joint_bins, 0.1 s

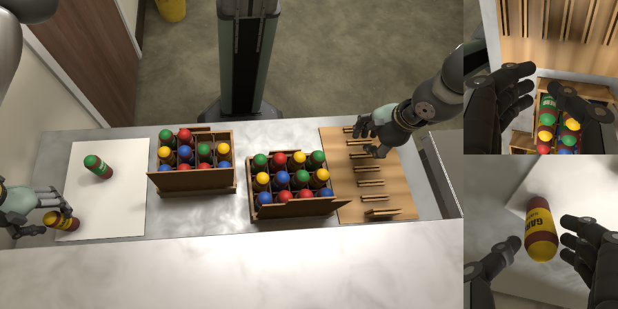R joints 76 36 -130 18 -48 50 -39, 623 -560 110, 11 18 -98, -70 71 5, 46, tips 0 -33 145, 23 31 146, 0 31 147, -23 31 146. L joints 95 36 -118 95 -69 10 -34, 500 229 172, -16 0 -99, 99 -2 -16, 15, tips 0 17 145, 23 -15 146, 0 -15 146, -23 -15 146. Torso joints 923. Base. Camera 767 -141 769, -39 4 -92, 8 100 1

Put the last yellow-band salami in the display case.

128 128 128 128 128 128 128 71 128 130 128 128 127 128 128 126 128 128 126 128 128 128 128 128 128 128 128 30 128 128 128 128 128 128 128 128 128 128 128 128 128 128 128 128
